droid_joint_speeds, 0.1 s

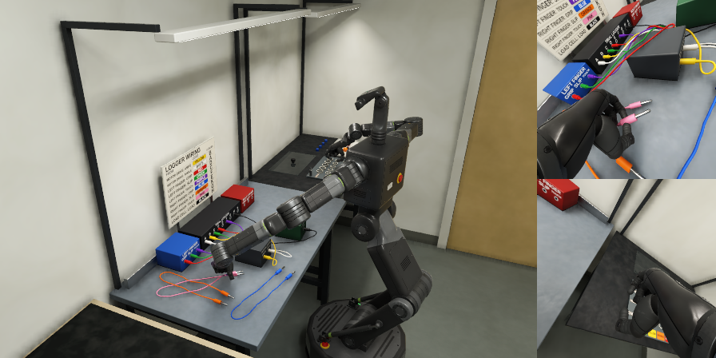R joints 73 90 -81 122 65 -51 36, 399 -386 1000, 0 0 -100, 100 8 0, 16, tips 17 25 106, 17 69 107, 6 44 74, -10 40 66, -22 39 60. L joints 52 86 -91 54 157 -62 -89, 294 629 861, -12 -16 -98, -86 52 2, 1, tips 17 -36 105, 19 -57 107, 7 -45 63, -10 -43 56, -22 -42 51. Torso joints 357. Base. Camera -676 1623 1947, 55 -71 -43, -79 -61 -1

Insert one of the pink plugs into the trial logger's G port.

[0.00, 0.00, 0.00, 0.00, 0.00, 0.00, 0.00, 0.83, 0.000, 0.000, 0.000, 0.000, 0.000, 0.000, 0.000, 0.000, 0.000, 0.000, 0.000, 0.000, 0.000, 0.000, 0.000, 0.43, 0.25, 0.41, 0.22, -0.94, -0.13, 1.78, 1.00, 0.000, 0.000, 0.000, 0.000, 0.000, 0.000, 0.000, 0.000, 0.000, 0.000, 0.000, 0.000, 0.000, 0.000, 0.000, 0.000, 0.000, 0.000, 0.00]
